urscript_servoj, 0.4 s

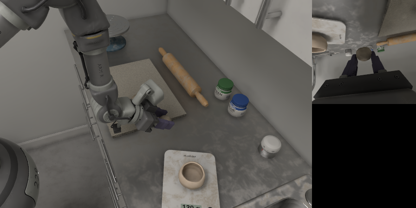R joints -7 50 -4 127 3 -52 4, 568 27 131, 82 0 -58, 0 100 0, 41. Torso joints 314. Camera 297 -442 756, 31 62 -72, 92 -40 5
servoj([-0.1301, 0.8744, -0.0636, 2.2200, 0.0509, -0.9020, 0.0624])
rq_move(145)
set_torso([0.314])

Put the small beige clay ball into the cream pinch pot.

servoj([0.0532, 0.8901, -0.1331, 2.1535, -0.0160, -0.8453, 0.1293])
rq_move(152)
